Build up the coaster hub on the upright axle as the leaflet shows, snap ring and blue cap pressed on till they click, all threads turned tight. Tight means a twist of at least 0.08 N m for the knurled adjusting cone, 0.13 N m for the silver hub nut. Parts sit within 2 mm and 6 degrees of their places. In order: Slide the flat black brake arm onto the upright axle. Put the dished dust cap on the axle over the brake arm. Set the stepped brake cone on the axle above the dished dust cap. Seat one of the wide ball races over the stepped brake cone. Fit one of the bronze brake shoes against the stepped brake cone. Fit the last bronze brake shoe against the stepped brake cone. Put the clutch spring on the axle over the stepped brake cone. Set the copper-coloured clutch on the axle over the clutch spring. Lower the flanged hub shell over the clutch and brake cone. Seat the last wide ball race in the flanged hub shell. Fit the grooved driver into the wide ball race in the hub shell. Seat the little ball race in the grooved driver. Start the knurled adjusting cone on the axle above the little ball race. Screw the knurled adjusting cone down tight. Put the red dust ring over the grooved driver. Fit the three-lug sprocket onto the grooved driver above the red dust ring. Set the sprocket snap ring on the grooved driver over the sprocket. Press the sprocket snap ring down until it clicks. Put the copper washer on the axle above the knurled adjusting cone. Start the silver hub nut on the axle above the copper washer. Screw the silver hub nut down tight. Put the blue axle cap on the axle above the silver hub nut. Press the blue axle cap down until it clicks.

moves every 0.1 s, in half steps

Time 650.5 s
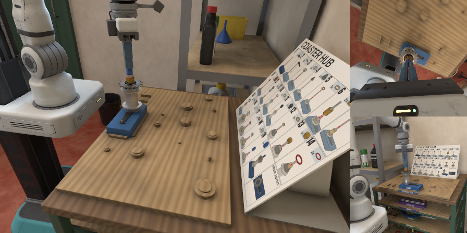C531 R470552397501600500532500405002e391459434

R501532498
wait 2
R501524498
R500514500
R500506500
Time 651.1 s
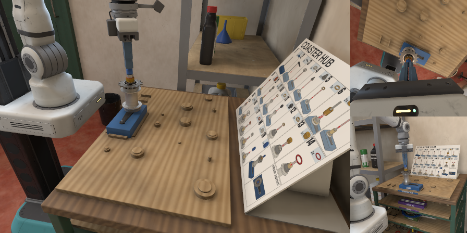C531 R470552397500600500532500405002e391459434

R500498500502500501521
R500496500
hold
hold
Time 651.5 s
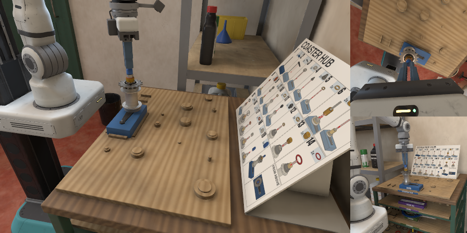C531 R470551397500600501532501405012e391459434

hold
hold
R500502500
R501506498
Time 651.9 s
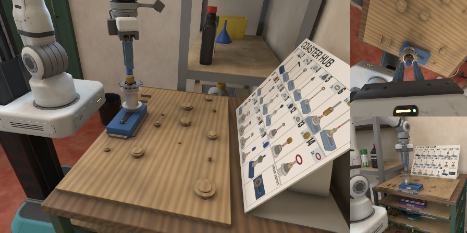C531 R470551397500600501532501405023e391459434

R501512498
R500516500
R499514502
R500508500
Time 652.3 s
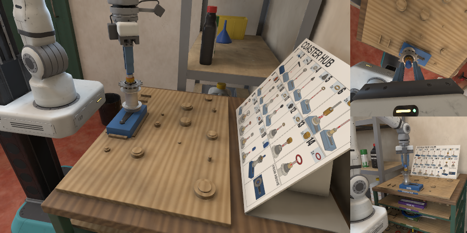C531 R470554397500600501532501405023e392459433

hold
hold
R500500500500500500492
hold
hold
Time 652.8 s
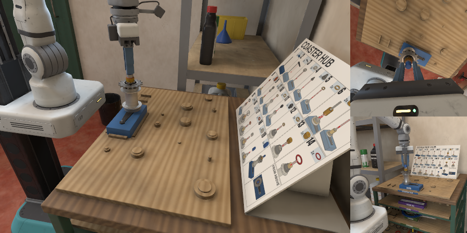C531 R470554396500600501532501405018e393459433

hold
hold
hold
R500498500
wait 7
R500496500
hold
hold
R500496500500500500509
hold
